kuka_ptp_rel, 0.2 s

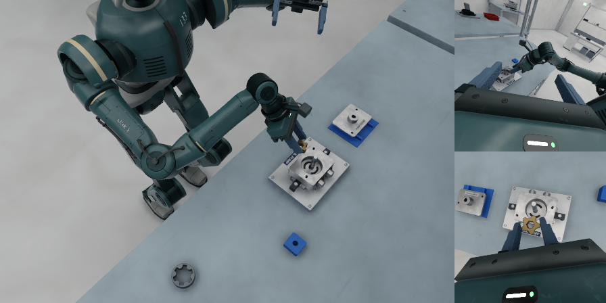R joints 74 6 -62 89 -136 91 44, 550 66 118, 53 23 -81, 41 -91 1, 38. L joints 19 64 24 129 -65 63 -5, 378 230 316, 54 -82 -21, -82 -56 10, 110. Torso joints 327. Base. Camera 774 -471 928, -36 40 -84, 73 68 1

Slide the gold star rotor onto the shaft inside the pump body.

R: PTP_REL {A1 2.88, A2 -3.52, A3 0.08, A4 -9.31, A5 -1.03, A6 -1.57, A7 -0.24}
R: GRIP(0.0)
